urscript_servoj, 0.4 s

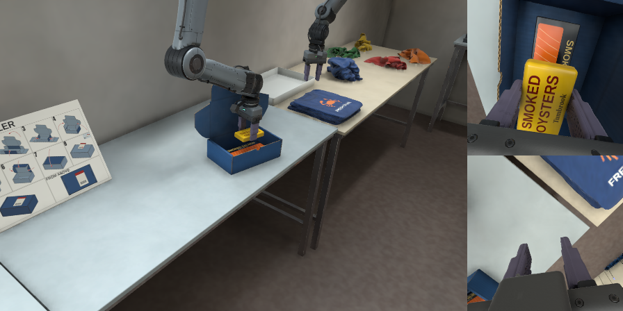R joints 9 87 -74 116 -28 -27 130, 160 -441 223, 0 0 -100, -47 -88 0, 44. L joints -10 23 -79 95 16 -71 -26, 54 25 111, 0 0 -100, 100 -2 0, 60. Torso joints 763. Base. Camera -965 954 818, 66 -56 -51, -62 -78 5
servoj([0.1618, 1.5172, -1.2997, 2.0212, -0.4868, -0.4628, 2.2724]) # right
rq_move(137) # right
servoj([-0.1693, 0.3938, -1.3854, 1.6626, 0.2857, -1.2374, -0.4607]) # left
rq_move(93) # left
set_torso([0.763])
set_base([0.000, 0.000, 0.0000])

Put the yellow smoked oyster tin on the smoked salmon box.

servoj([-0.1800, 0.3675, -1.3522, 1.5887, 0.2539, -1.1849, -0.4587]) # left
rq_move(104) # left
